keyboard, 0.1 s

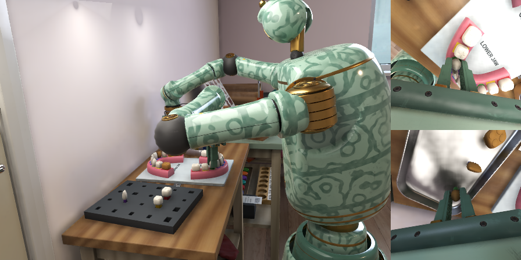R -105 388 1289, 0 100 0, 26 0 -96, 16. L 36 376 984, -1 100 3, -38 -3 93, 16. Base. Camera 432, -1 26 97, 100 5 0

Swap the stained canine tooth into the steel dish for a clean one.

R> d1 f2 x16 L> d1 f2 w1 x16
